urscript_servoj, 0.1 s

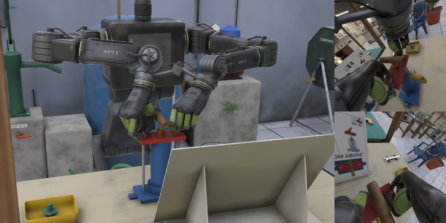R joints 99 34 -98 100 70 -97 125, 530 -165 178, 3 19 -98, 52 -84 -14, 3, tips 20 33 107, 19 58 107, 6 45 62, -10 43 56, -22 42 50. L joints 89 22 -91 88 83 -43 20, 535 -67 180, -2 -20 -98, -63 76 -15, 5, tips 18 -33 105, 18 -61 108, 6 -45 63, -10 -42 56, -22 -42 51. Torso joints 405. Base. Camera 1592 -518 612, -89 35 -30, 36 93 1
servoj([1.7313, 0.5874, -1.7131, 1.7387, 1.2141, -1.6875, 2.1890]) # right
rq_move(246) # right
set_thumb([0.020, 0.033, 0.107]) # right
set_index([0.019, 0.058, 0.107]) # right
set_middle([0.006, 0.045, 0.062]) # right
set_ring([-0.010, 0.043, 0.056]) # right
set_little([-0.022, 0.042, 0.050]) # right
servoj([1.5613, 0.3856, -1.5804, 1.5345, 1.4449, -0.7561, 0.3545]) # left
rq_move(242) # left
set_thumb([0.018, -0.033, 0.105]) # left
set_index([0.018, -0.061, 0.108]) # left
set_middle([0.006, -0.045, 0.063]) # left
set_ring([-0.010, -0.042, 0.056]) # left
set_little([-0.022, -0.042, 0.051]) # left
set_torso([0.405])
set_base([0.000, 0.000, 0.0000])

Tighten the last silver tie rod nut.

servoj([1.7251, 0.7291, -1.7189, 1.8794, 1.0883, -1.4487, 1.8513]) # right
rq_move(224) # right
set_thumb([0.018, 0.028, 0.107]) # right
set_index([0.017, 0.066, 0.107]) # right
set_middle([0.006, 0.044, 0.068]) # right
set_ring([-0.010, 0.040, 0.059]) # right
set_little([-0.022, 0.040, 0.054]) # right
servoj([1.5761, 0.3824, -1.5994, 1.5602, 1.3620, -0.7703, 0.5103]) # left
rq_move(228) # left
set_thumb([0.017, -0.029, 0.106]) # left
set_index([0.017, -0.064, 0.108]) # left
set_middle([0.006, -0.044, 0.065]) # left
set_ring([-0.010, -0.042, 0.058]) # left
set_little([-0.021, -0.041, 0.051]) # left
set_base([0.000, 0.000, 0.0005])
